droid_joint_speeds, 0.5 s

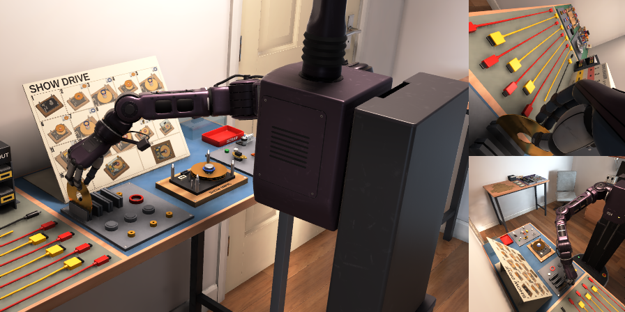R joints 68 22 -78 70 82 -47 -50, 605 13 101, 34 -3 -94, 9 100 0, 11, tips 13 28 105, 20 51 105, 5 51 105, -8 33 55, -18 33 50. Torso joints 742. Base. Camera -380 842 754, 52 -75 -41, -81 -59 6

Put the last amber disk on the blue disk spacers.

[0.00, 0.00, 0.00, 0.00, 0.00, 0.00, 0.00, 1.00, 0.000, 0.010, 0.000, 0.000, -0.011, 0.000, 0.000, -0.011, 0.000, 0.000, 0.000, 0.000, 0.000, 0.000, 0.000, 0.000, 0.000, 0.000, 0.000]
